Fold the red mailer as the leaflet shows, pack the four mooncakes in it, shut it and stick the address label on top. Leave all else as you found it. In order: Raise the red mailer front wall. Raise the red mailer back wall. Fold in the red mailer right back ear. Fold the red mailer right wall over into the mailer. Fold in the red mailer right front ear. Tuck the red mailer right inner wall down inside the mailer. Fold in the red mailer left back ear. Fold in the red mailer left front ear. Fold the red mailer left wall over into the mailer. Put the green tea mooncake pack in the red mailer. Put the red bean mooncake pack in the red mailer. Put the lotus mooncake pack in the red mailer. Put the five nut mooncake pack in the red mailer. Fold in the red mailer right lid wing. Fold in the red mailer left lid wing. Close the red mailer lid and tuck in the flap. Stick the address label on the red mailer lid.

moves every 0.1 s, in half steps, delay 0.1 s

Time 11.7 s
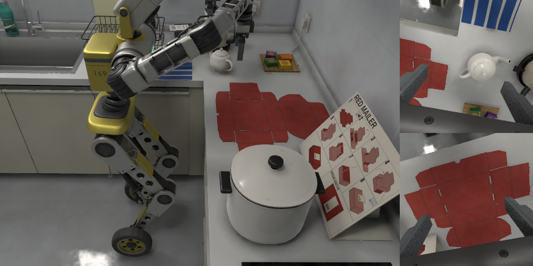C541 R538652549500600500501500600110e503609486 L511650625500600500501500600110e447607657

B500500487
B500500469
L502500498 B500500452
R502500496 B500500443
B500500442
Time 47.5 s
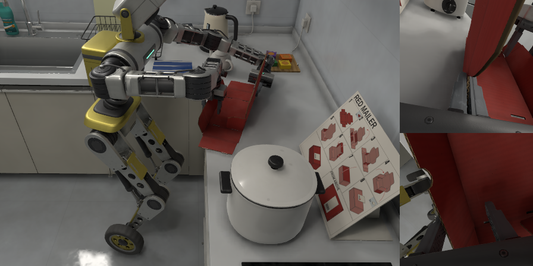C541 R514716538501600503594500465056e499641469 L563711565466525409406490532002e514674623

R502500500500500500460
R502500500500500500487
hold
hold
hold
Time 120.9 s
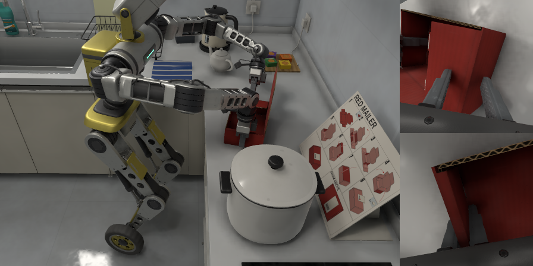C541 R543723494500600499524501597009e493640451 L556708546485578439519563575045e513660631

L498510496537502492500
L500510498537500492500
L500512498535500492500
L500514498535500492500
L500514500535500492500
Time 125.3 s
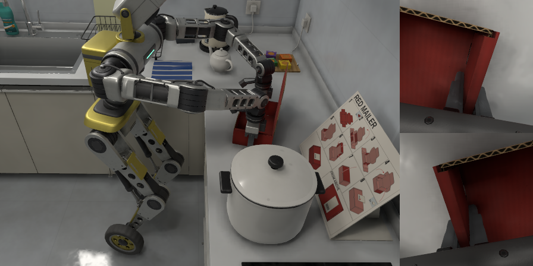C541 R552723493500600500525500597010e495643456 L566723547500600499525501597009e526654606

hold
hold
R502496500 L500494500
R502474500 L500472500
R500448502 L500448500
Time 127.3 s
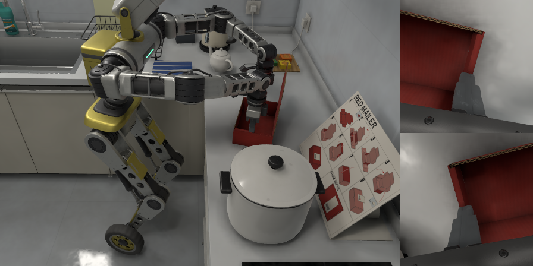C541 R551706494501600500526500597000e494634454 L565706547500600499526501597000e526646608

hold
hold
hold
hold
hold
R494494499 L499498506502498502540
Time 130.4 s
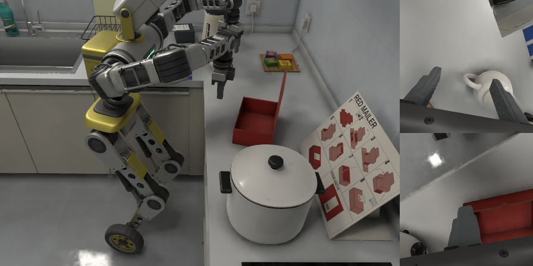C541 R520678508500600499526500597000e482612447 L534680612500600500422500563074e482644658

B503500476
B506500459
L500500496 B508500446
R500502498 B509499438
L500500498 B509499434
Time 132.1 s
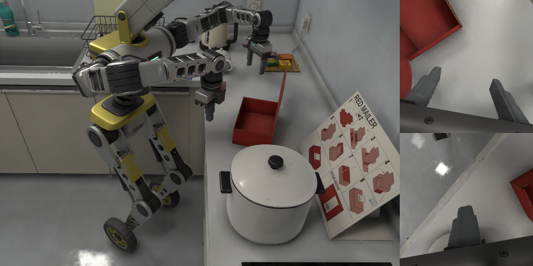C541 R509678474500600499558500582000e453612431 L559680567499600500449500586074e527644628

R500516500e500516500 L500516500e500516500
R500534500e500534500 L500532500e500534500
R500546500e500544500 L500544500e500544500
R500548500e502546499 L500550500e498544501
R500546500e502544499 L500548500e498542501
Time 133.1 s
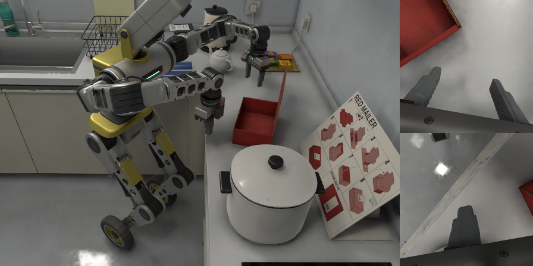C541 R509693474500600499558500582000e453628431 L559695567499600500449500586074e527659628

hold
L500502500
E507498
E527493
E552488
E566485
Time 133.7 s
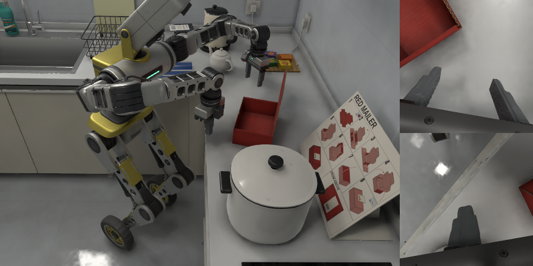C541 R509693474500600499558500581000e453627431 L559695567499600500449500586074e527659628

E558487
hold
hold
hold
hold
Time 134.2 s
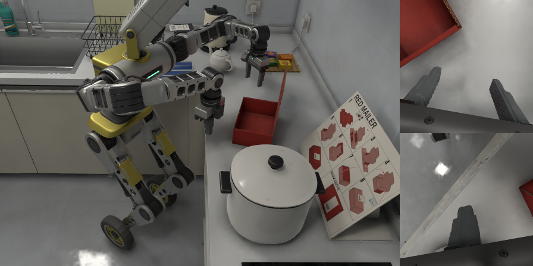C541 R509693474500600499558500581000e453627431 L559695567499600500449500586074e527659628

hold
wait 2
L503500512500490500500
L505502524498480500500
L507502532496472502500
L508502538496466502500
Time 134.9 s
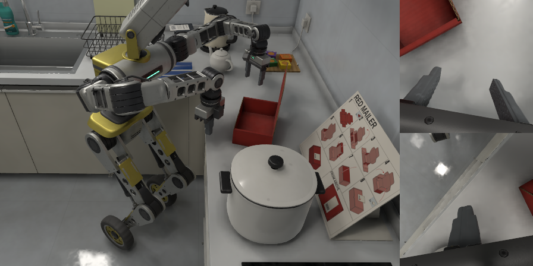C541 R509693474500600499558500582000e453627431 L560696570499600499440500580074e525660630

L510502540498464502500
L510502540498464500500
L508502540498464500500
L508502542496462502500
L510502542496464502500e475512515
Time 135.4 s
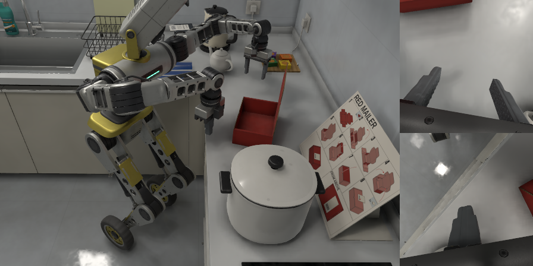C541 R509693474500600499558500581000e453627431 L563696581499600496417502555074e518661635

L510502540496464502500e477512513
L510502540498464500500e479512511
L510502540498464500500
L510502540496464502500
L510502540496464502500
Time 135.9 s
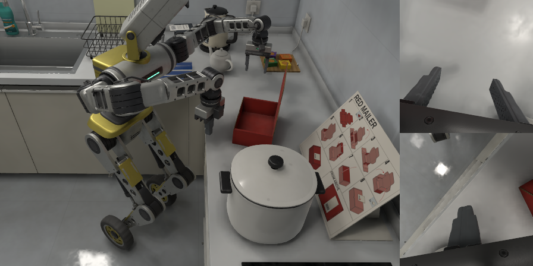C541 R509693474500600499558500582000e453628431 L566697593500600492403502523074e512664639

L508502540498464500500
L510502540498464500500
L510504540498464502500
L510504542496464502500e488508503
L512502541496464500500e486510505
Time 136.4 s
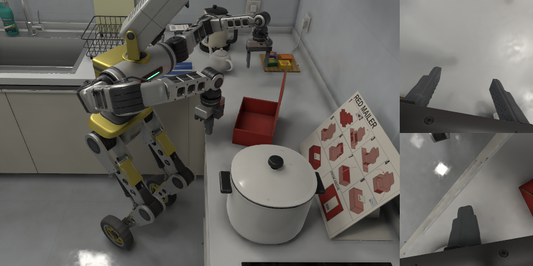C541 R509693474500600499558500581000e453628431 L568697604502599489401501488074e507665641

L514504541498464498500e490506504
L516506541498464500500
L518506541498464498500
L520508539498464498500
L520508539498464498500
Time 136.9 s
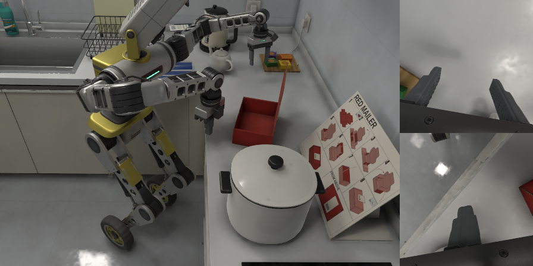C541 R509693474500600499558500581000e453627431 L573699615507599488411501454074e504667643

L522510539498464498500
L522510539498464496500
L524512539500464496500
L524512539500464496500
L524510539498464496500e502508498
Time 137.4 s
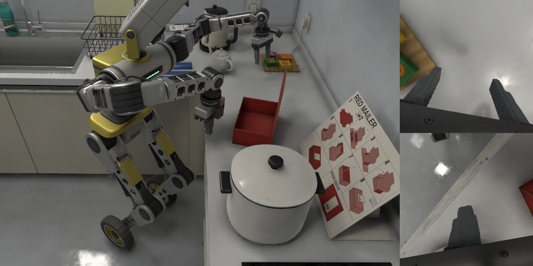C541 R509693474500600499558500581000e453627431 L579701626514599490432502427074e503666643

L524510539498464496500
L524510539498464498500
L524510539500464498500
L524512539500464496500
L522512541498464496500
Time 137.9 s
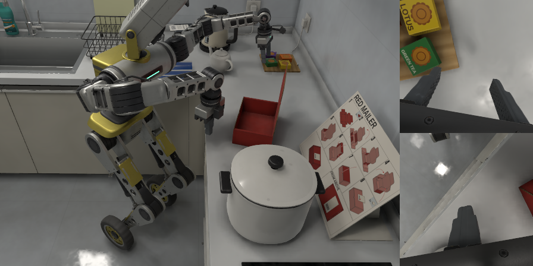C541 R509693474500600499558500581000e453627431 L586704637519598494462502408074e505666642

L522510541498464496500
L524510539500464496500
L524510539500464496500
L522510541498464496500
L522510539498466496500
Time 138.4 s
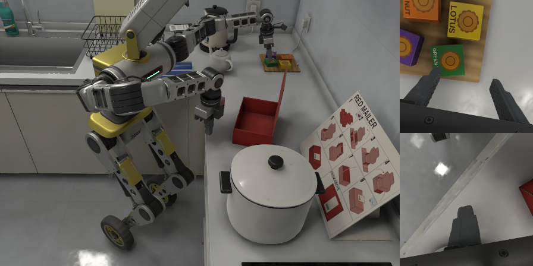C541 R509693474500600499558500581000e453627431 L592707648524597500496501400074e508665641

L520510537500468498500
L517508529500474498500
L511506521500480498500
L506502510500490498500
L502500504
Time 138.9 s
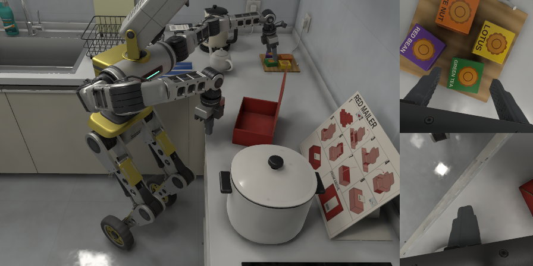C541 R509693474500600499558500581000e453627431 L597710656525597505520500402074e513664638

hold
hold
L500522500
L498544500
L498548500
L500540500e500508498
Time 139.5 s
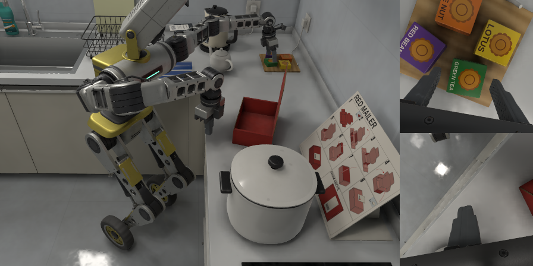C541 R509693474500600499558500581000e453628431 L597714657525597506520500402074e512664639

L500524500
hold
hold
hold
L500500500500498500480
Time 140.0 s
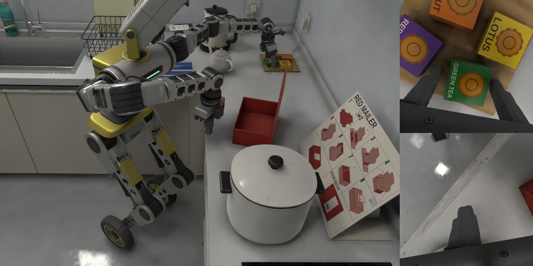C541 R509693474500600499558500581000e453627431 L597720657526597505520500402074e512665639

hold
L500500500500500500500
hold
L500494500
L500470500
L498446494
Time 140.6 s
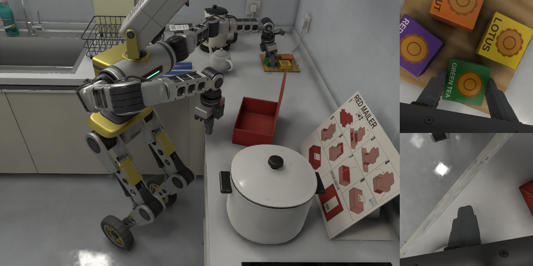C541 R509693474500600499558500581000e453627431 L597719657525597505521500402055e512665639

L489438467500504500500
L481444439500508500500
L472464417500512500500
L468482404500512500500e471510513
L466492398500512502500e478510509
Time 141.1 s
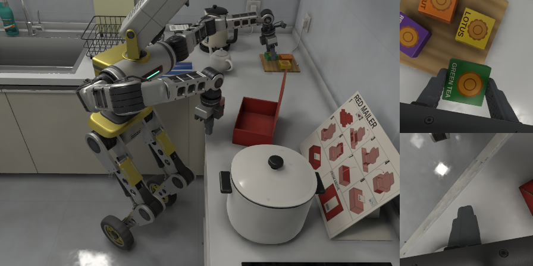C541 R509693474500600499558500581000e453627431 L593706645526596504515500401055e507665641

L467494396500512502500e486506505
L467492396498514500500e494508502
L466492398498514500500
L467492396498514502500
L465492396498512502500
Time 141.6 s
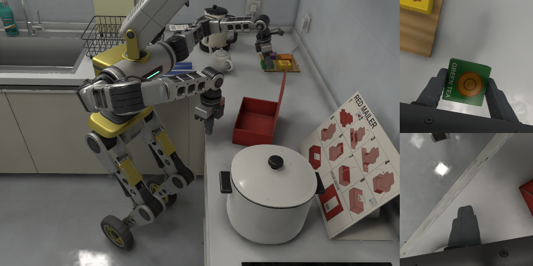C541 R509693474500600499558500581000e453627431 L584703617527596502504501400055e504667643

L467492396498512500500
L467492396500514500500
L466492398500514502500
L466492398500512502500
L468492399498512500500
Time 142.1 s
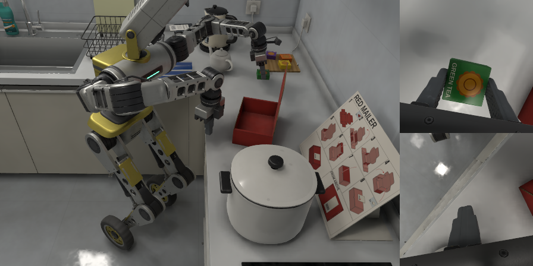C541 R509693474500600499558501581000e453628431 L574701589526597498491501400055e510664640

L468494399498512500500
L468496399500510500500
L471498397500510500500
L473500397498508500500
L475500397498508502500e561474433
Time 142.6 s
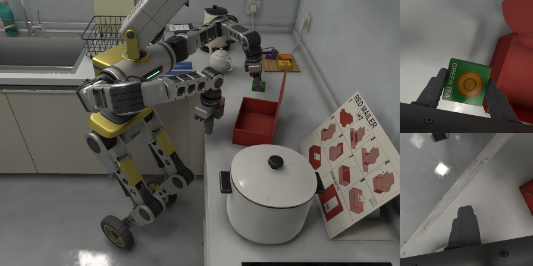C541 R509693474500600499558501581000e453628431 L565700560526596496481501402055e526660629

L473502397500508502500
L472506399500506500500
L474518401500504500500
L476526401
L474536403498502500500
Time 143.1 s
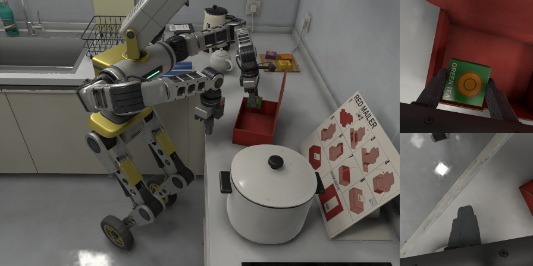C541 R509693474500600499558501581000e453627431 L558702532525597494475501403055e542655607

L476544411e528500411
L483558435
L490568462
L497562484
L500546496
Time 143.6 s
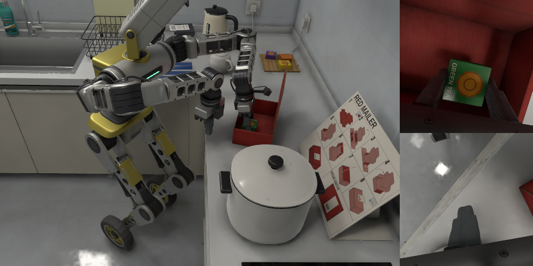C541 R509693474500600499558501582000e453627431 L552716512525597494475500403055e549657586

L500524500
hold
hold
L500502502500500500511
hold
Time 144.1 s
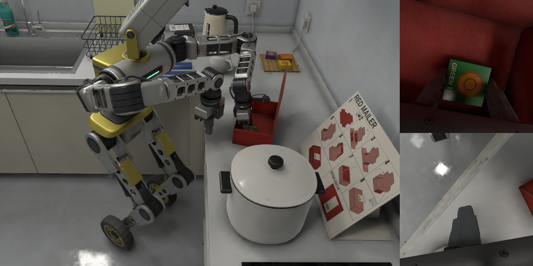C541 R509693474500600499558500581000e453627431 L552722511525597493475500403055e550660586

hold
L500500500
L500494500
L500470500
L502444504
L507432526
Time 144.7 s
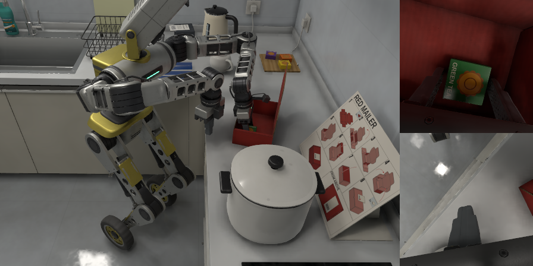C541 R509693474500600499558500581000e453628431 L552720511525597493475500403066e550659586

L514432553
L519442575
L522454587
L526466595502494500500
L528474599502488498500
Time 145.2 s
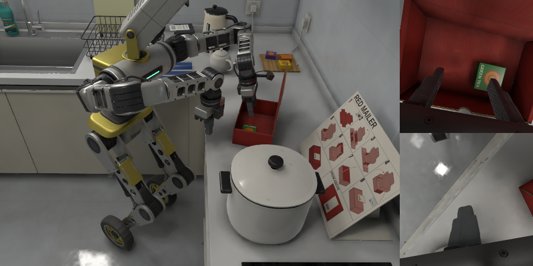C541 R509693474500600499558500581000e453628431 L556703527525597493475500403066e544655603

L528486601504482496500
L528494601504478496500
L527498603504476494500
L527500603504476494500
L529500603504474494500
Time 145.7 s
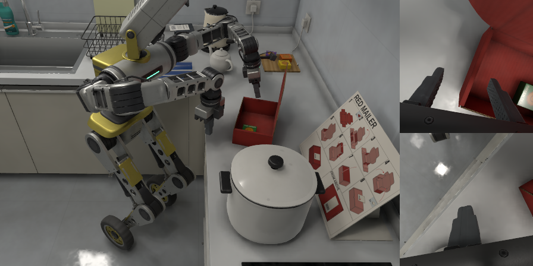C541 R509693474500600500558500581000e453628431 L564699555529596500492503400066e531659624

L529502603504472494500
L529504603504470494500
L531506603504468494500e451516532
L532508601504466494500e457518524
L532510599504466492500e463516518
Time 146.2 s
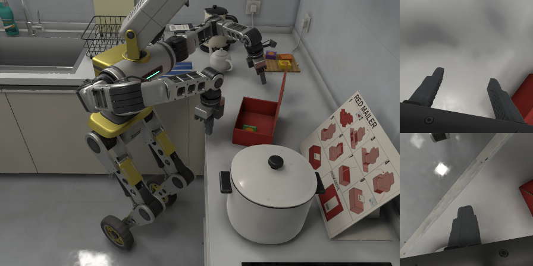C541 R509693474500600499558500581000e453628431 L572700583533594512519505402066e516663636

L532508599504466492500
L530508601504466492500
L530510601506464492500
L530510599506464492500
L530508599504466492500
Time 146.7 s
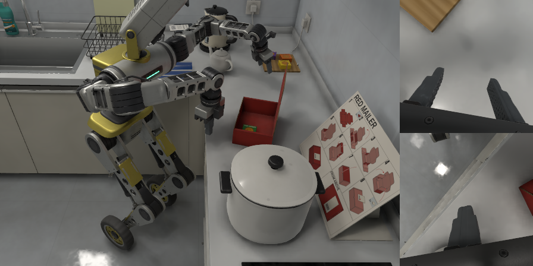C541 R509693474500600499558500581000e453627431 L581702611532591526551507414066e507665641

L530508599504466492500e494506502
L530508599504466494500e504504498
L530508597504466494500e508500496
L530508597506466492500e510498494
L530508599506466492500e518496491
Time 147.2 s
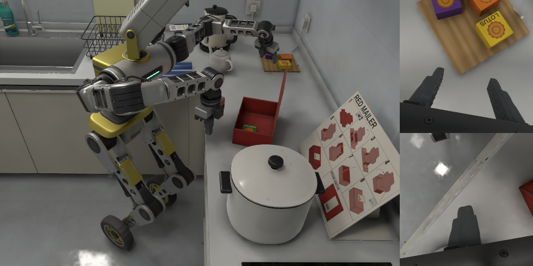C541 R509693474500600499558500582000e453628431 L589705639527588539576506435066e507666641

L530508597504468492500
L528510597504468492500
L528510593504468492500
L528508585504470492500
L523504569504476494500
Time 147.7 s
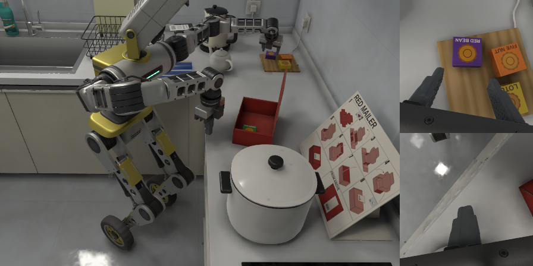C541 R509693474500600499558500581000e453627431 L597708667518585550593502463066e515664637

L516502549504482496500
L509502524502490498500
hold
L502500500
hold
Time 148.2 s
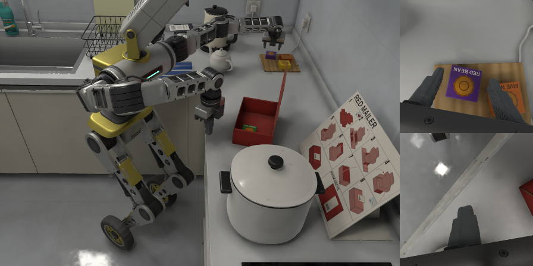C541 R509693474500600499558500581000e453627431 L600709678512583554597500477066e523662632

hold
L500522496
L498546496
L498552498
L500542500
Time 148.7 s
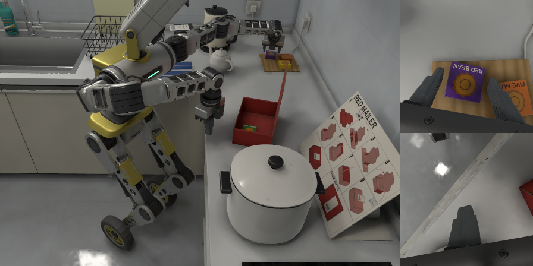C541 R509693474500600499558500581000e453627431 L600715678513583554597500477066e523662632

L500524500
hold
hold
hold
L500500500500498498487
hold
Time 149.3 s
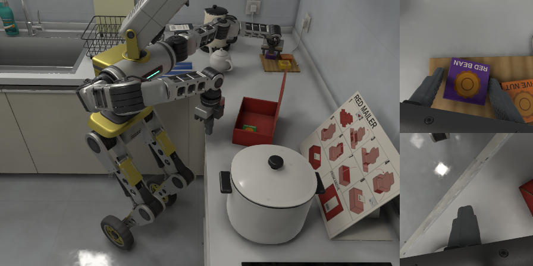C541 R509693474500600499558500581000e453627431 L600719678513583554597500477066e523663631

hold
hold
L500484500
L500454498
L495440478500508502500
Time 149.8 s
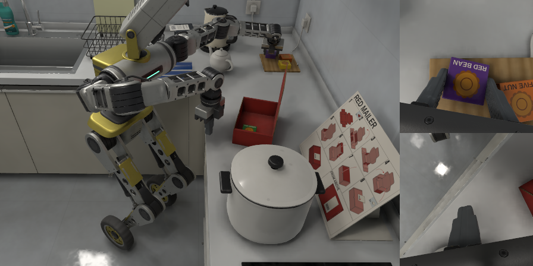C541 R509693474500600499558501581000e453627431 L600717678513583554597500478055e523663631

L488442447500520502500
L481456421500528500500e442512535
L476476403500534498500e444518534
L475490395500536500500e451518526
L475494393500538502500
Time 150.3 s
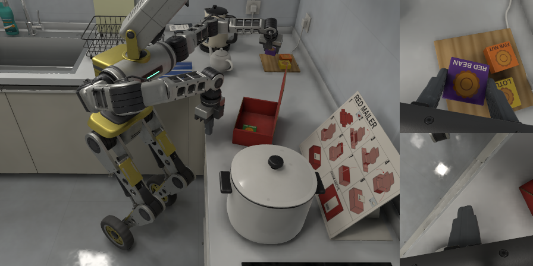C541 R509693474500600499558501581000e453628431 L595705659525583550590500456055e511665639

L475496391500538502500
L475496391498538500500
L475496391498538500500
L473496391500538502500e490506504
L473494389500538502500e500504500
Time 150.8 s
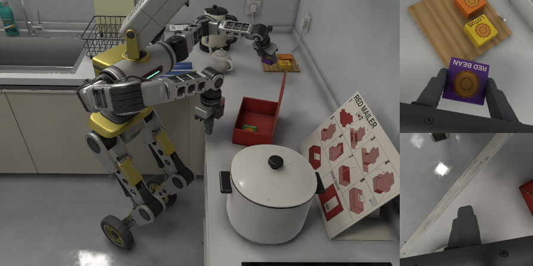C541 R509693474500600499558501581000e453627431 L588703629542582539568500427055e503666643

L475494389498538502500e508500496
L473496389498538502500e512500495
L473496389498538502500
L473494389500536500500
L473494389500536500500
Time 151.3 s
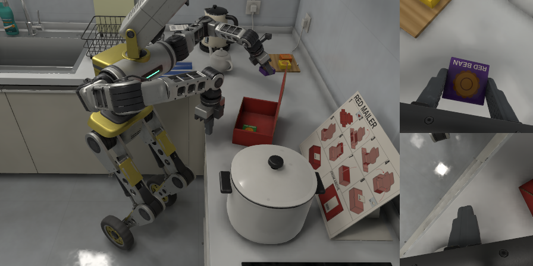C541 R509693474500600499558501581000e453627431 L581701599552583522538500408055e505666642

L473494389498538502500
L473494389498536502500
L475496389500534500500
L479496387500532500500
L483498387500530500500
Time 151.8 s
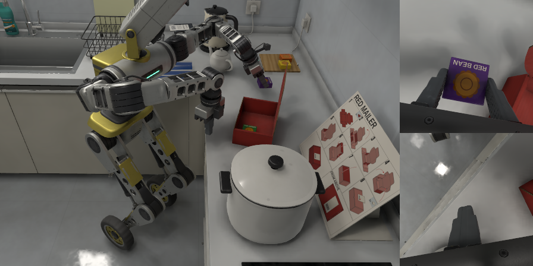C541 R509693474500600499558501581000e453627431 L573699568556583503505501400055e517662636

L483500387500528500500
L485502387498526500500
L487502387498524500500
L487510389500520500500e560482413
L489520391500516500500e554484408
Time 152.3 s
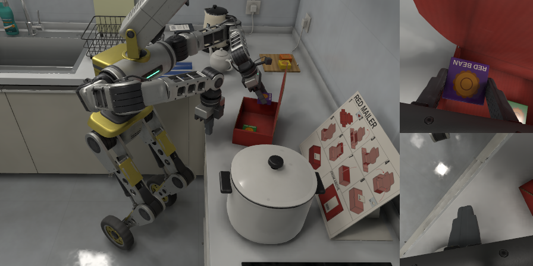C541 R509693474500600499558501581000e453627431 L569700537555583489480500402055e536658617

L491528393500510500500e548492402
L493538398e541500396
L496552414e528510407
L497566438
L498566466
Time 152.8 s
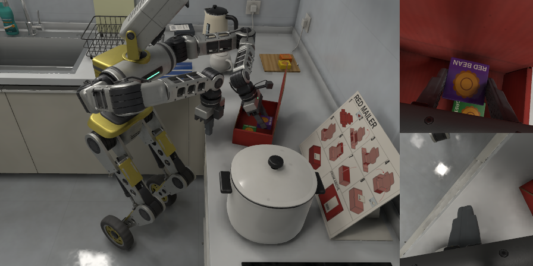C541 R509693474500600499558500582000e453628431 L567711510554583487475501403055e549657590

L499556488
L500538498
L500516502
hold
hold
L500504502500500500510
